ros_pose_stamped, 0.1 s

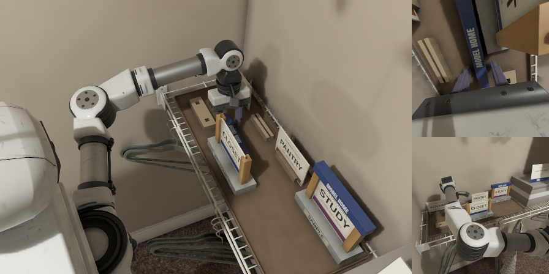R 700 265 1072, -2 -16 -99, -99 16 -1, 44. Base. Camera 297 -309 1833, 32 56 -76, 87 -49 0
pose: {position: {x: 0.7001, y: 0.2653, z: 1.0718}, orientation: {x: 0.645, y: -0.760, z: 0.055, w: 0.061}}
gripper: {position: 0.0443}
base: {forward: 0.0000, left: 0.0000, turn_left: 0.000}

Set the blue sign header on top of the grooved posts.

pose: {position: {x: 0.7002, y: 0.2651, z: 1.0717}, orientation: {x: 0.645, y: -0.760, z: 0.055, w: 0.060}}
gripper: {position: 0.0044}
base: {forward: -0.0001, left: 0.0000, turn_left: 0.000}
